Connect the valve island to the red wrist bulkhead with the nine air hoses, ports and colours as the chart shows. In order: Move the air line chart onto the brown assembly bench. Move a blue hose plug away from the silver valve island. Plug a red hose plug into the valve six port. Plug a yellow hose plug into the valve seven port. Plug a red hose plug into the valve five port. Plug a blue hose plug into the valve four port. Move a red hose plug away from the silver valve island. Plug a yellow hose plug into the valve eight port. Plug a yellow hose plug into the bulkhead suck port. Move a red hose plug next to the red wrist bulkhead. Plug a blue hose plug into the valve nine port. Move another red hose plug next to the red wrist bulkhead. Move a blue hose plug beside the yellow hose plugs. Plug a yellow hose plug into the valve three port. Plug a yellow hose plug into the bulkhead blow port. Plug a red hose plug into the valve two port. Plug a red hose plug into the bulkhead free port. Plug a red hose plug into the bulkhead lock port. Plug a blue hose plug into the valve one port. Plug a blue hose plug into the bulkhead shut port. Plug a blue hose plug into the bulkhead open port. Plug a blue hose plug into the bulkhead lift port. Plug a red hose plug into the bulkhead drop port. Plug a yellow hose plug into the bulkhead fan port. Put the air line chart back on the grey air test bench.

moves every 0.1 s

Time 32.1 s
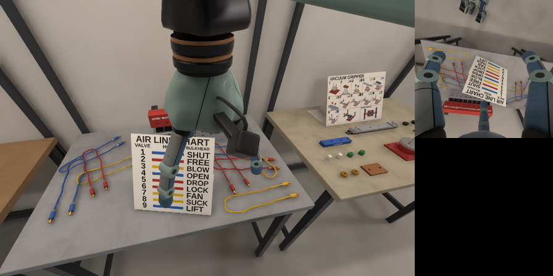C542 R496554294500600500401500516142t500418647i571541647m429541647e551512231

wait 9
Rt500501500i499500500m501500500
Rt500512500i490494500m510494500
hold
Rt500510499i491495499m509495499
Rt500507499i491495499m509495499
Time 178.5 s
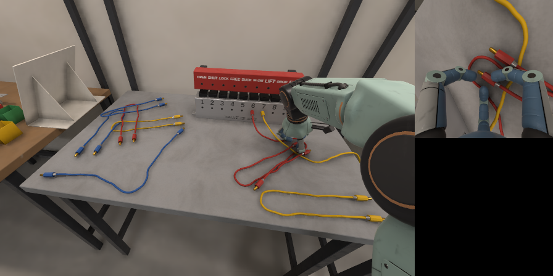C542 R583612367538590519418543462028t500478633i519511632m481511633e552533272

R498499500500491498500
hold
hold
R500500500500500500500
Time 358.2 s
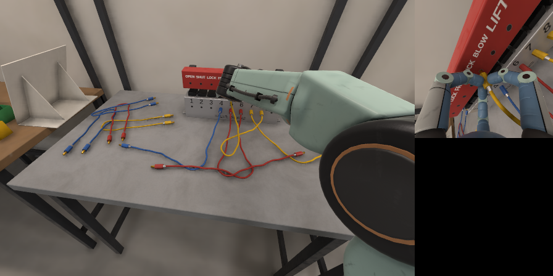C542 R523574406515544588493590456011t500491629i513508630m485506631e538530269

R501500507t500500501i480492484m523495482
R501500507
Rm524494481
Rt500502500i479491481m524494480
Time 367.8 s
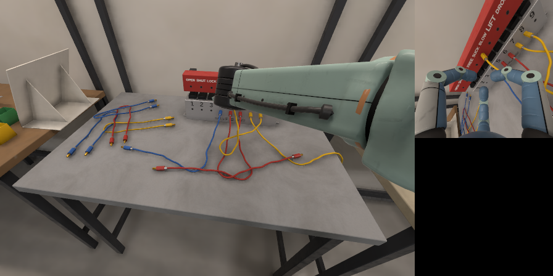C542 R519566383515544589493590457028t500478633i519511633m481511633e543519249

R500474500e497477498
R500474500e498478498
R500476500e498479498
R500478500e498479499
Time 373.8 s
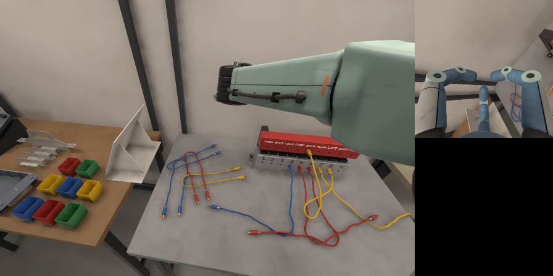C542 R521568391515544589493590457028t500478633i519511633m481511633e540518257

B511535500
B511534500
B510533501
B509532501
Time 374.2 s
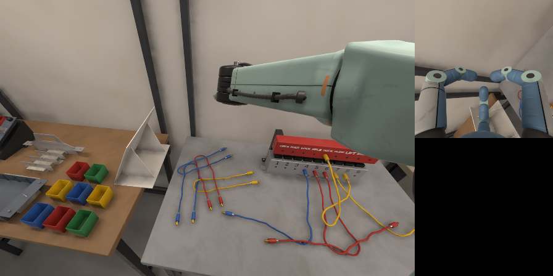C542 R521568391515544589493590457028t500478633i519511633m481511633e540518257

B509530500
B509529500
B508527500
B507525500
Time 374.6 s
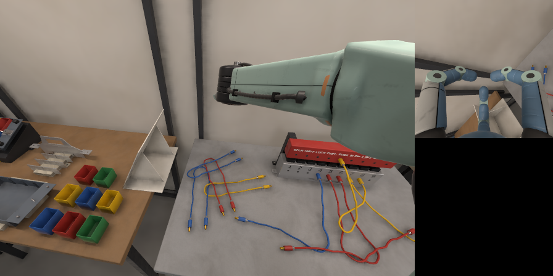C542 R521568391515544589493590457028t500478633i519511633m481511633e539518258

B507522500
B507520500
B506518500
B505516500
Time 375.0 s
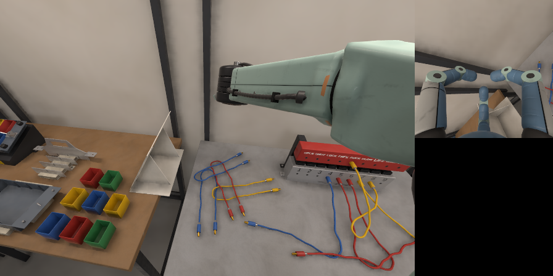C542 R521568391515544589493590457028t500478633i519511633m481511633e539518257

B504513500
B503511500
B502509500
B502506500
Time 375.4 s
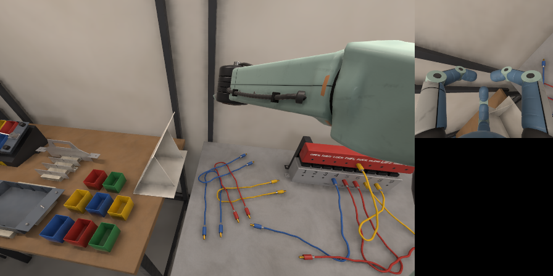C542 R521568391515544589493590457028t500478633i519511633m481511633e540518257

B501504500
hold
hold
R502510494500505501500
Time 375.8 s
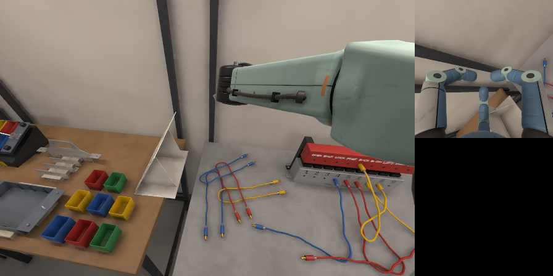C542 R521568391515544589493590457028t500478633i519511633m481511633e540518257

R504521489500511502500
R504529486500517504500
R505534483500522505500
R506535483500524505500
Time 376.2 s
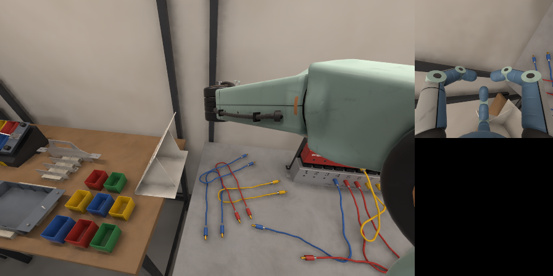C542 R523580385533545583478589461028t500478633i519511633m481511633e537519260

R505532484500525505500
R504530486499525506500
R504528487499525506500
R504527487499525505500
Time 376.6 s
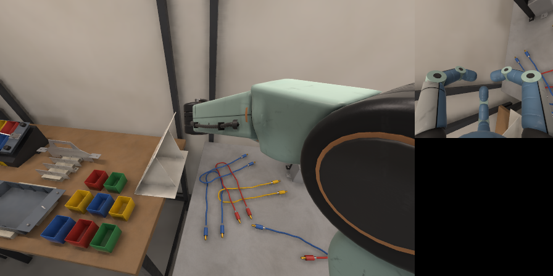C542 R526593378557548567458587473028t500478633i519511633m481511633e529525268

R504526488499525505500
R504525489499525505500
R505524489500525506500
R505523490500524506500
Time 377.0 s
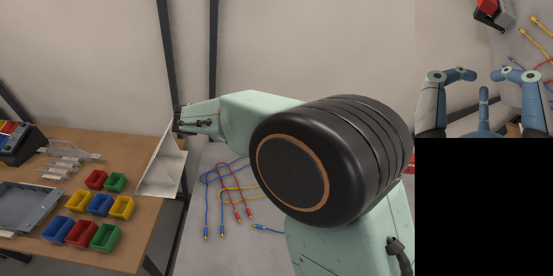C542 R528604372573554542444582491028t500478633i519511633m481511633e522533278

R505524490500525505500
R505523490499525505500
R505523490499524506500
R505523490500524506500
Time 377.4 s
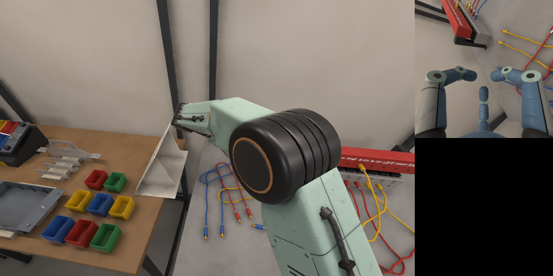C542 R530614366578561513438577514028t500478633i519511633m481511633e519543287

R506522490500524505500
R506523489500525505500
R506523490500524506500
R506522490500524506500
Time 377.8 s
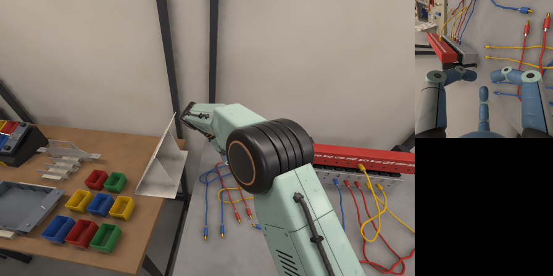C542 R532624361573567485441572537028t500478633i519511633m481511633e520552296

R507523489499525506500
R507525489499524506500
R507525488500524506500
R507525487500524506500
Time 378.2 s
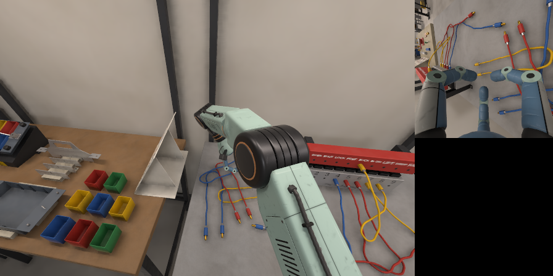C542 R534634355559572463451568554028t500478633i519511633m481511633e525560302

R507527487500524506500
R508529487500524506500
R508531486500524506500
R508533485500524506500
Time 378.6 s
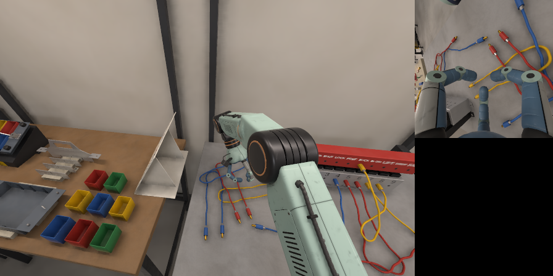C542 R537646349536576445469565570028t500478633i519511633m481511633e533564306

R507534485500523505500
R505532487500519505500
R503526490500513504500
R502514495500507502500
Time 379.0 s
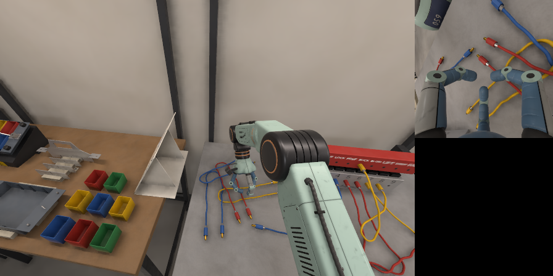C542 R538661343512577438487563576028t500478633i519511633m481511633e540567309

hold
R500500500
hold
hold
hold
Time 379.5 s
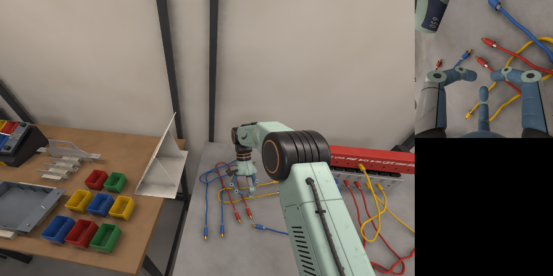C542 R539663342509578438489563577028t500478633i519511633m481511633e541567309

R501504493
R502508485500499500500
R503509481500498500500
R503510480500497500500
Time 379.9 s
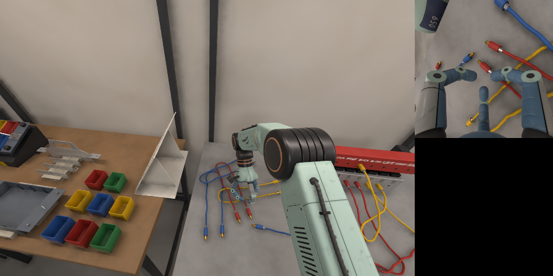C542 R540666335510578438488563577028t500478633i519511633m481511633e541564308

R503513481500497500500
R503515484500498500500
R502517489
R502517494
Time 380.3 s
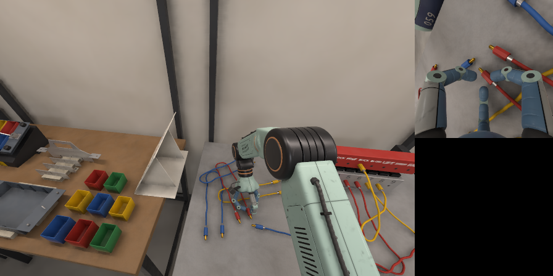C542 R541673329512577438486563576028t500478633i519511633m481511633e540563307

R501513497
R500508499
R500505500501499500500
R500504499
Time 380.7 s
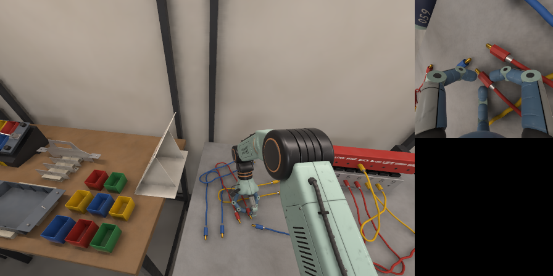C542 R541676329512578439485562577027t500478633i519509632m481509632e540565308

Ri501503501m500503501
hold
Ri501504501m500504501
hold
R500503499t500506500i496501501m505501501
R500502501i496500501m505500501
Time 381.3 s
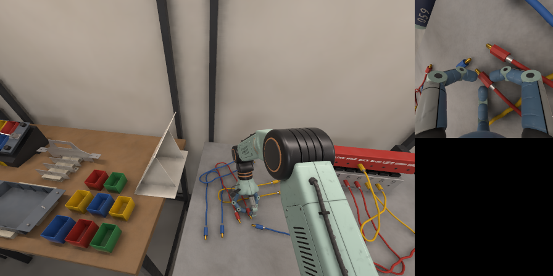C542 R541676329512579439485562577024t500481633i518509632m482509633e540564308

R499502502i496499500m505499500
R499504501t500500499i499501499m502501499
R500506501t500503498i495499498m505499497
R500506500i495499498
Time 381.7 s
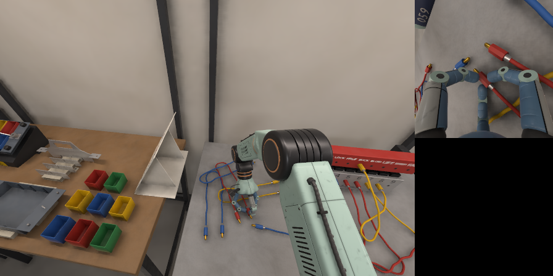C542 R541676330512578439485562577017t500482632i515506631m486506631e540565308

hold
R500502500i497501499
R500499500
R500495500
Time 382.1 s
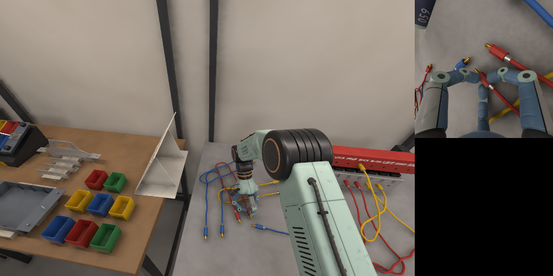C542 R540676330512578439485562577015t500484632i515506631m486506631e540565308

R500490500i496499498m504499498
R500486500t500502499i495499498m505499498
R500486500i495499497m505498497
R500491500t500502499i494498497m506498497
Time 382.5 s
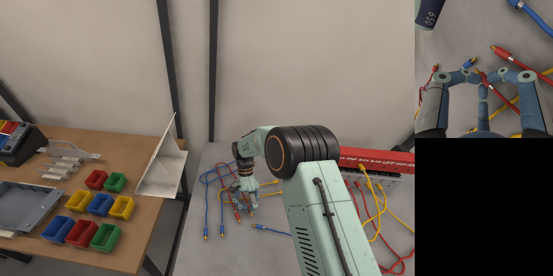C542 R541670330512578439485562577014t500487631i515507631m486506631e540561306

Rt500502499i493498496m507498496
Ri492497495m508497495
Rt500502499i491497495
R501499500t500502499i491497494m509497494
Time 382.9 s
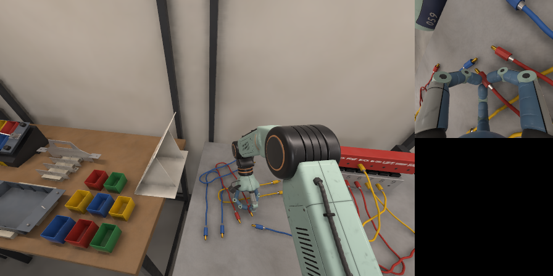C542 R541670330512578439485563576013t500488630i514506631m486506631e540561306

R506494503500495500500i490497494m510497494
R513489506500488500500t500503499i489496493m511497493
R521483509500482500500i489496492m512496492
R527479512499477500500t500503499i488496492
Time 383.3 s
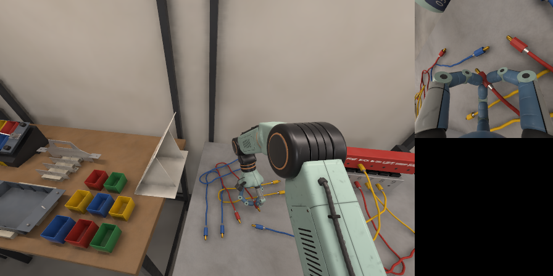C542 R548664333524578442469563572012t500489629i514506631m486506631e541558305

R528481517499474500500i487495491m513496491
R527484521500473499500
R525487523500473499500i487496491
R523490524500473499500
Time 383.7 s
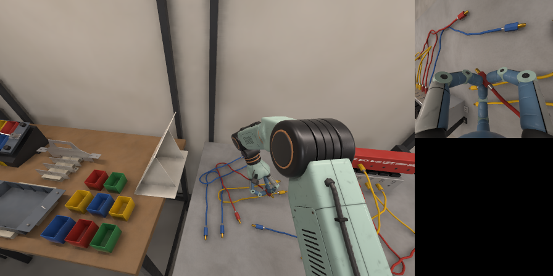C542 R561657342545578456444563553012t500489629i514506631m486506631e541555303

R522493525500474499500t500501500
R522494527500474499500i487497491
R522495529500473500500m513497491
R522497531501473500500
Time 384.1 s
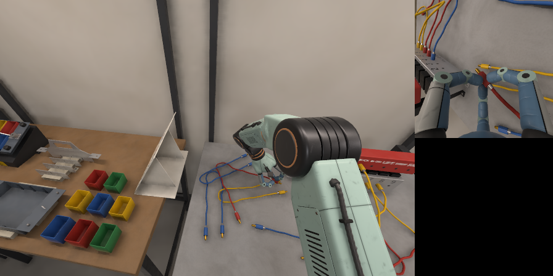C542 R571655355558578476427563527012t500489629i514506631m486506631e541553302

R524499536501473499500t500500501
R525500541501473499500
R526503546501474499500
R526506549501475499500
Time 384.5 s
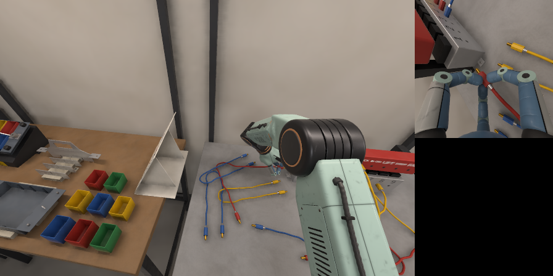C542 R583655374564577501423564498012t500489629i514506631m486506631e545555303

R524510552501478500500i487498491m514498491
R521514552501481500500
R516520551501486499500
R511526550501490499500t500500501
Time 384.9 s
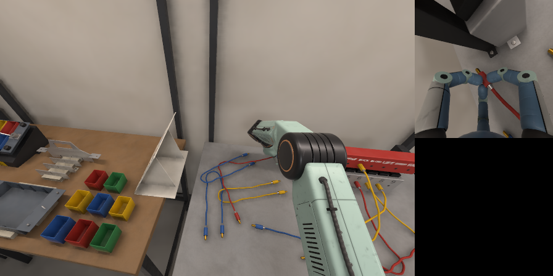C542 R591662397562577516426564479012t500489630i514506631m486506631e550569310

R507531541501493499500i486498491
R503532529502495499500
R500527516502497500500t500499501
R499520505i487498491
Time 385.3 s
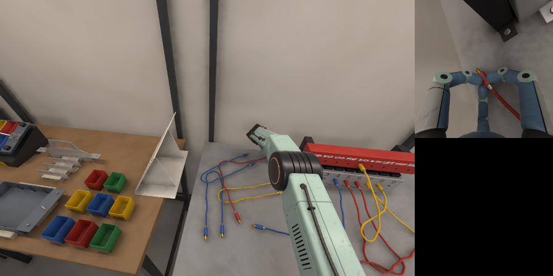C542 R593674408561577520428564475012t500488630i514506631m486506631e551590316

R500512501501499500500m513499491
Ri486498491m514498491
Rt500501501i485498490m515498490
Ri485497489m516498489
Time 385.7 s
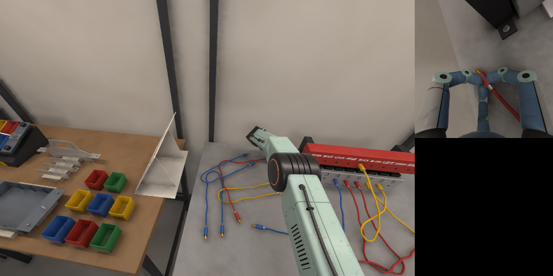C542 R593676408561576521428565475013t500488630i514506631m486506631e551591317

Rt500501500i489497492m511497492
Ri496499498m504499498
Rt500499500i501500500m499500500
Rt500496500i503502500m497502500
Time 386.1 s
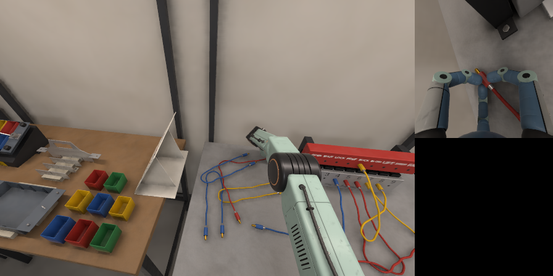C542 R593676408561576521428565475013t500488630i515506631m486506632e551591316

Rt500494501i505503500m495503500
Rt500491502i506505501m494505501
Ri506506501m494506501
Ri505506502m495506502
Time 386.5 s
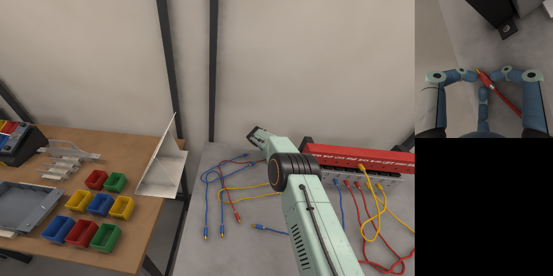C542 R593676408561576521428565475028t500479632i520510632m480510632e551591317

Rt500498501i504506502m496506502
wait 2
R499503500
Ri501504501
Rm499503501
R499502500i500504501
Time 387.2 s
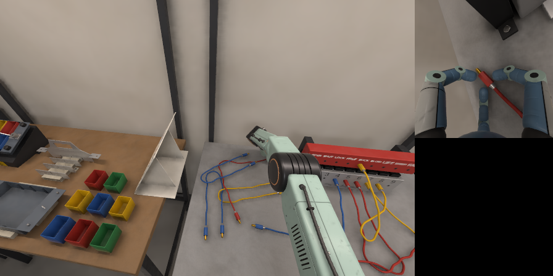C542 R593675408561577521428564475033t500477632i522512632m478512632e551591317

R499499500m500503501
R500494500i499503501
R500485500
R500475500i498497500m501498500
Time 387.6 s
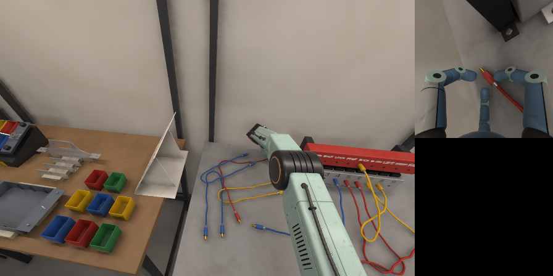C542 R593672408561576521428564475034t500477632i522515633m478515633e551589316

R500469500i498496499m502497499
R500470500
R500481500
hold
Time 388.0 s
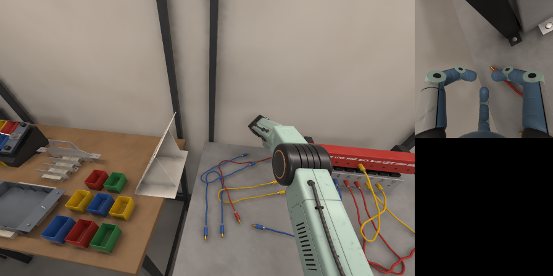C542 R593661408561576521428564475030t500477632i520512633m480512632e551581314

R500500500
hold
R498500500t500499500
R488499500500499500500t500502499i497498498m503498498
R476496499t500499500i500499500m500499500
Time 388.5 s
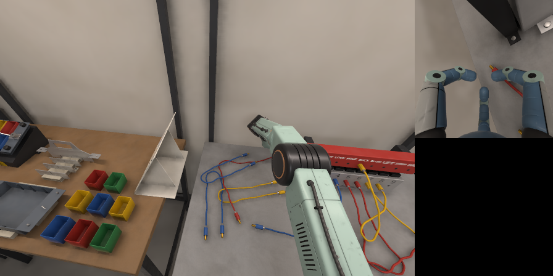C542 R592661408561576521428564475030t500477632i520512633m480512632e550581314

R461493498500499500500t500502499i497498498m503498498
R450492497500498501500t500500501i500500501m499500501
R445491496
R444491497500498501500i501501501
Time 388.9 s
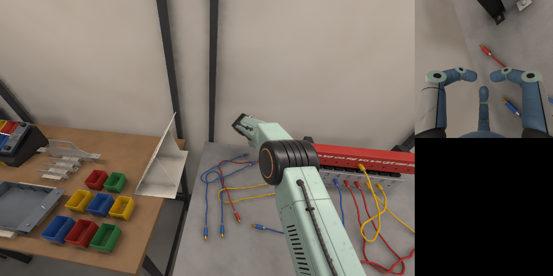C542 R570657407560577523428564473027t500478633i518510632m481511632e540577313

R445492497500498501500
R445494497499498501500
R449502498499498500500
R458511500500498500500
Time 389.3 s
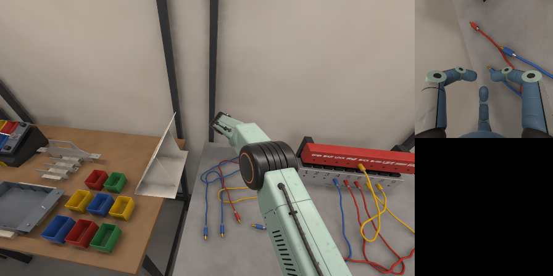C542 R546655406559577524429564470028t500478633i519511632m481511632e528578311

R479520502500498501500
R499522503
R505515502
R502505501
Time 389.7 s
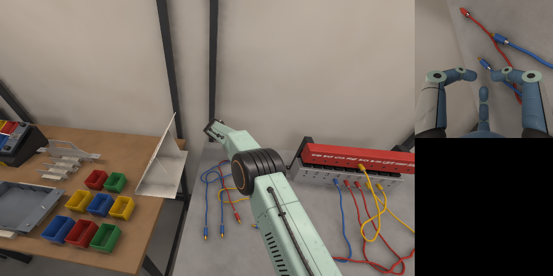C542 R542663407558578525429563469028t500478633i519511632m481511632e526585312

hold
hold
hold
R507505504
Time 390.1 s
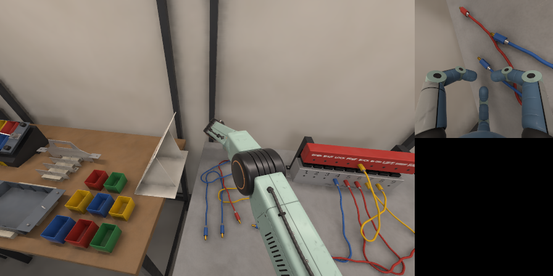C542 R542663407558578525429563469028t500478633i519511632m481511632e526585312

R514510507
R518514508500501500500
R518517508
R514521507500501500500
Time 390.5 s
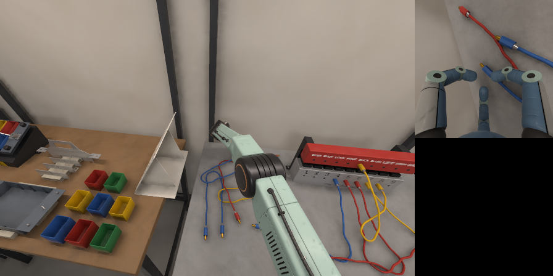C542 R548668410558578524428563470028t500478633i519511632m481511632e529592315

R509522505
R505518502
R502511501
hold
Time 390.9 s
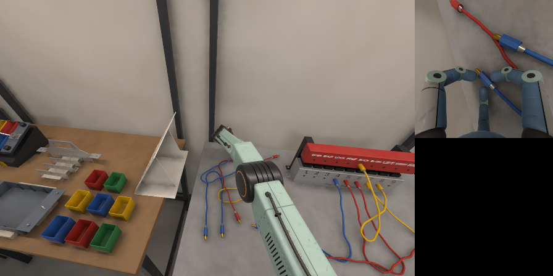C542 R551676412558578524428563470028t500478633i519511632m481511632e530600316

hold
hold
R500505501t500506500i496499501m504499501
R500506501
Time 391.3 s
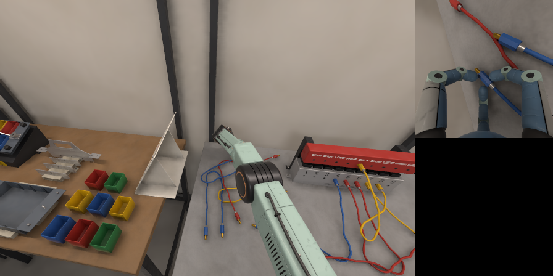C542 R551676412558578524428563470026t500479633i519509632m481509632e530601316

R501506500m504499501
Rt500500499i499502500m501501500
Rt500502498i495500498m505499497
hold
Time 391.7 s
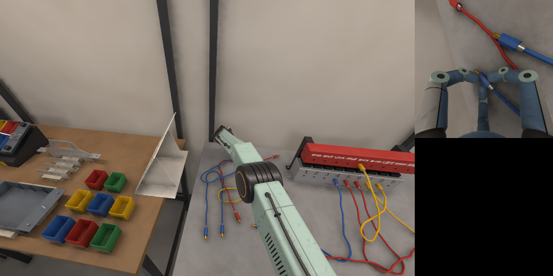C542 R551676412558578524428562470017t500483632i515506631m485506631e531601316

R501502500t500503499
R501499501
R500494501i497500499m504500499
R500490500t500502499i496498498m504498498
